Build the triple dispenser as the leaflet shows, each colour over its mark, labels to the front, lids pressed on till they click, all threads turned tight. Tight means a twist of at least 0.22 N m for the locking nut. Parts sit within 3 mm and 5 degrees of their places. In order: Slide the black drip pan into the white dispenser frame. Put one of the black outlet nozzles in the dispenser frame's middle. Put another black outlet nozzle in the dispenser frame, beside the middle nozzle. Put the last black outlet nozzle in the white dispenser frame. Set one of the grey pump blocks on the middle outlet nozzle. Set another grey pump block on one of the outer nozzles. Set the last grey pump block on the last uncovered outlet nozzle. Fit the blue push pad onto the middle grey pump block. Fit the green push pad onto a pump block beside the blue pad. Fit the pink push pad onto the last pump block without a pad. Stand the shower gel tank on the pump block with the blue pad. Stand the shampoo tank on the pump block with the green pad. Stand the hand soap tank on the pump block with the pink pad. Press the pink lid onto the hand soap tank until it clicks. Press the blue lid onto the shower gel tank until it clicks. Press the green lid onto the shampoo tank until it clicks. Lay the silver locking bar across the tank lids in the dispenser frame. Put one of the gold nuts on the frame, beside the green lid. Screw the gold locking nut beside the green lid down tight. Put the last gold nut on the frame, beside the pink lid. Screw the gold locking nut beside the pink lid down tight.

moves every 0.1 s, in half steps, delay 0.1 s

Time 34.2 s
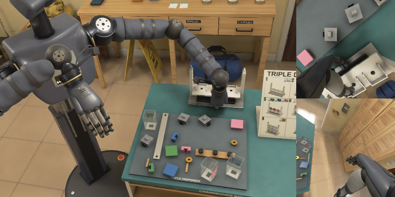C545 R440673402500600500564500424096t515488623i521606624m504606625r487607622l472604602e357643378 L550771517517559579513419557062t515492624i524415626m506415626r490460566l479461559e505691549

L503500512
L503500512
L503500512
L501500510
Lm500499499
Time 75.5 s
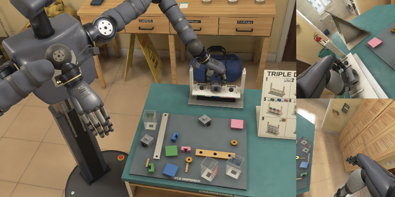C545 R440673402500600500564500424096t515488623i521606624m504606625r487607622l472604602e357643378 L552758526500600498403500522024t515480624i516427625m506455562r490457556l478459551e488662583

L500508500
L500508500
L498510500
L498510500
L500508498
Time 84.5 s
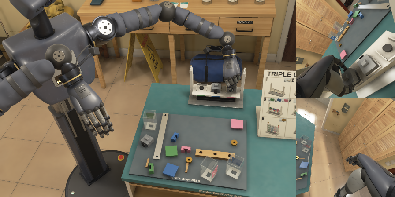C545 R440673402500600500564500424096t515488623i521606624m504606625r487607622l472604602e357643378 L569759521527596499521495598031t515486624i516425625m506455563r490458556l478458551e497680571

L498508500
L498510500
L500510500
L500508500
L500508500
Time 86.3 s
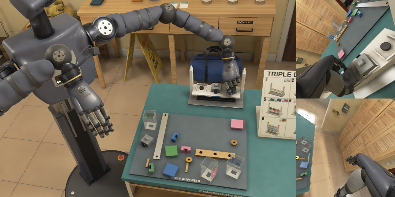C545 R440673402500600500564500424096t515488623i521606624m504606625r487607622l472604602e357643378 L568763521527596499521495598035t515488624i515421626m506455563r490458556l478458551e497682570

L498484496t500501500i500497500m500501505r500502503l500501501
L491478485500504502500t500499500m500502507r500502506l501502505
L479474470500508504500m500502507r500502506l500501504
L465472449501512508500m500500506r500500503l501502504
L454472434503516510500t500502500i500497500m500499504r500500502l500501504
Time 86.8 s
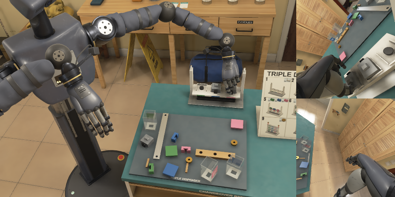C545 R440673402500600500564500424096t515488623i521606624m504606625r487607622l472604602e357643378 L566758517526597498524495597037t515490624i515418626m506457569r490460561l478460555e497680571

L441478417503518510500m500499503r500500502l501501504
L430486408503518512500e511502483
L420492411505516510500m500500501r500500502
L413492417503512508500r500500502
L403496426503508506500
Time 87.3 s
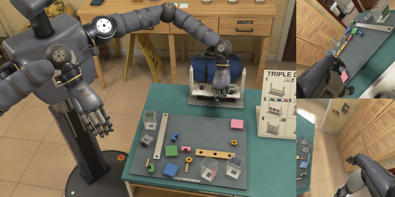C545 R440673402500600500564500424096t515488623i521606624m504606625r487607622l472604602e357643378 L549753496517599498539495592041t515492624i515415626m506457574r490460564l479461559e499680568

L398498433500506504500
L394498435
L394500437500502502500
L392502437500502502500
L392504439500502502500
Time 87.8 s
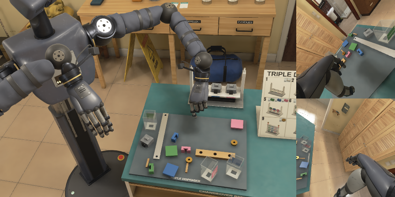C545 R440673402500600500564500424096t515488623i521606624m504606625r487607622l472604602e358643378 L522753477514599499544495590041t515492624i515415626m506457574r490460565l479461559e499681568

L393510447500504504500
L392516455501508506500
L388526463503512506500e511528465
L389534471505514508500
L392538477505514508500
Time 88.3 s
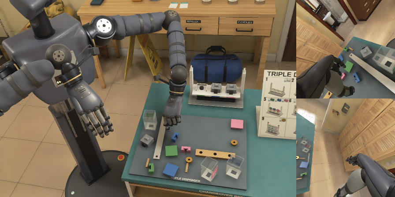C545 R440673402500600500564500424096t515488623i521606624m504606625r487607622l472604602e358643378 L492757464511599500549495587041t515492624i515415626m506457574r490460565l479461559e502688560

L398542483505516510500
L414538485505514508500
L433530490505510506500
L455520494502506504500
L476512496500504502500
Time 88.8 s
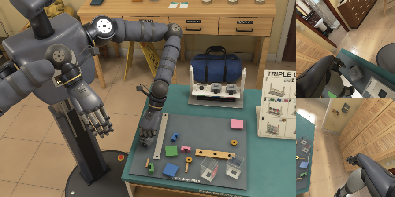C545 R440673402500600500564500424096t515488623i521606624m504606625r487607622l472604602e358643378 L467767460504600504560494580041t515492624i515415626m506457574r490460565l479461559e502698550

L488506499
hold
L500500500
hold
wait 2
L500506500
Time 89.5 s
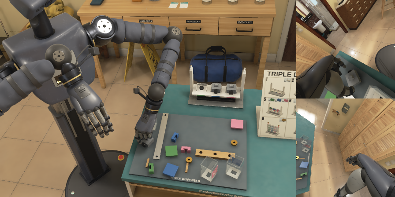C545 R440673402500600500564500424096t515488623i521606624m504606625r487607622l472604602e357643378 L464768459503600504561495579041t515492624i515415626m506457574r490460565l479461559e502700548

L500516500
L500526500
L500532500
L500528500
L500520500
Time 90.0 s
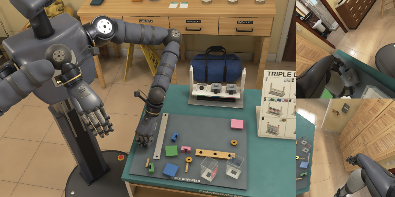C545 R440673402500600500564500424096t515488623i521606624m504606625r487607622l472604602e357643378 L464774459503600504561495579041t515492624i515415626m506457574r490460565l479461559e501702548

hold
L500502500
Lt500496500i500503500
Lt500495500i500506500
Lt500493500i501506500
Lt500498500i500502500
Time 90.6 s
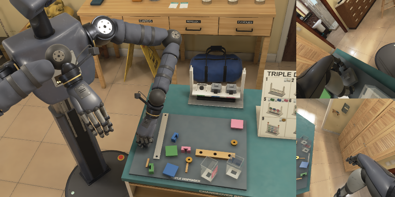C545 R440673402500600500564500424096t515488623i521606624m504606625r487607622l472604602e357643378 L464776459503600504561495579037t515489624i515417626m506457574r490460565l479461559e501703547

Lt500497500i500505500
Lt500497500
Lt500496500
Lt500493499i500507499
Lt501483497i502516497m500500497r500500498l500500498
Lt502474495i503526494r500500497
Lm500500497l501500497
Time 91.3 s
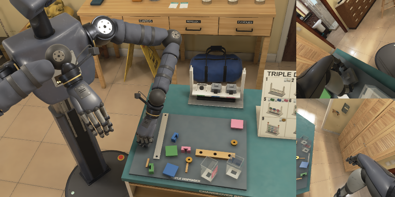C545 R440673402500600500564500424096t515488623i521606624m504606625r487607622l472604602e357643378 L464776459503600504561495579031t515485624i515423625m506457573r490460565l479461559e501703547

L500494500t502473494i503527493m500500497r500500497l501499497
L500488500i503526493m500500497r500500497
L500480500t501475495i502524494m500500497l500500498
L500472500t501477496i502523495m500500497r500500497l500500498
L500466500t501478496i502521496m500500497l500500498
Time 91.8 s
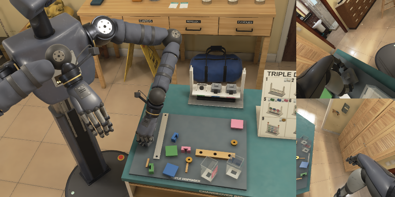C545 R440673402500600500564500424096t515488623i521606624m504606625r487607622l472604602e357643378 L464774459503600504561495579029t515484624i515423625m506457568r491460560l479460555e501703548

L498466500t501481497i503519497m500500497r500499497l500499498
L498474500t501483497i502517497m500500497l500499498
L500482500t501485497i502516497m500499498
Li501515497m500499498r499499499l500499499
Lt501485498m500499499l500499499
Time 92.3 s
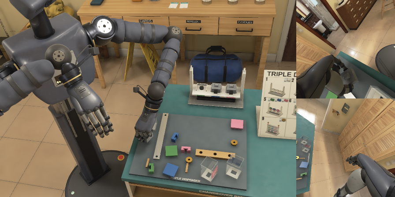C545 R440673402500600500564500424096t515488623i521606624m504606625r487607622l472604602e357643378 L464766459503600504561495579030t515485624i515423625m506456564r491459557l479459552e502700549

Lt501481497i502518496r499499499
Lt501478496i502521495r500498499
L500498500t502477496i503522496
L504492502
L510486501t501477496
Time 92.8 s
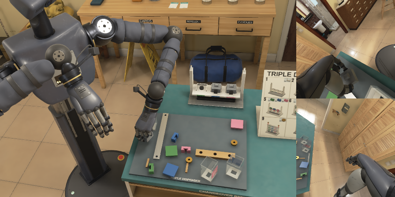C545 R440673402500600500564500424096t515488623i521606624m504606625r487607622l472604602e357643378 L464766459503600504561495579030t515485624i514424625m506455563r490457556l478458551e502700549

L528480504500496500500t501478496i502521495
L553472505500494500500t501480497i502520496
L579466507500490500500t501481497i501519496
L599464509500488500500t501482497i502518496
L612466520500486500500e501456530
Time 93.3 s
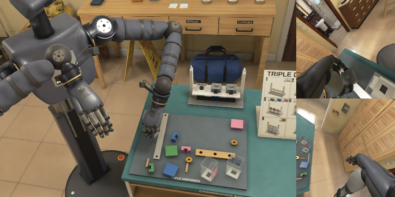C545 R440673402500600500564500424096t515488623i521606624m504606625r487607622l472604602e357643378 L475760460503600504558495581030t515485624i515423626m506455563r490457556l478458551e503694553

L615472532500486500500t501483497i502516497
L612480546500486500500t501482497i501517497
L606486563500488500500t502480497i502519497
L595494582502488500500
L583500595502486500500
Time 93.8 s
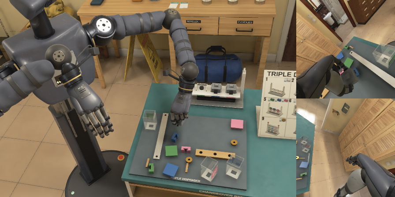C545 R440673402500600500564500424096t515488623i521606624m504606625r487607622l472604602e357643378 L505753470502600504547495588031t515485624i515423625m506455563r490457556l478458551e501684563

L569504606500486500500
L560506613500486500500t501482497i502519496
L553508620500484500500
L545508623500482500500t501483497i501518496
L540510619502482500500
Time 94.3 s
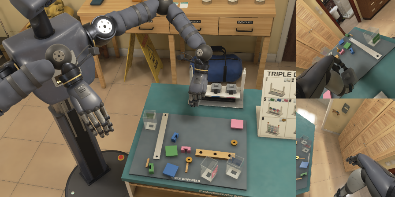C545 R440673402500600500565500424096t515488623i521606624m504606625r487607622l472604602e357643378 L524754499501600504535496594030t515484624i516423626m506455563r490457556l478458551e494672577

L538514611502484500500
L530514590500488500500
L522514568500492500500
L514512541502494500500
L508508519
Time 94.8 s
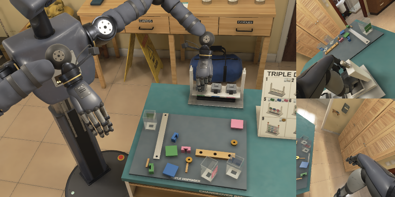C545 R440673402500600500564500424096t515488623i521606624m504606625r487607622l472604602e357643378 L533757526501600504523496597030t515485624i514423625m506455563r490457556l478458551e488664583

L503504508
hold
hold
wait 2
L500500498498500500500
L500502498
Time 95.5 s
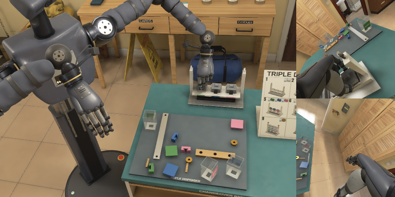C545 R440673402500600500564500424096t515488623i521606624m504606625r487607622l472604602e357643378 L534759528501600505521495598030t515485624i514423625m506455563r490457556l478458551e488664583

L500504498498502500500
L500508500
L500510500
L500510500
L498508500
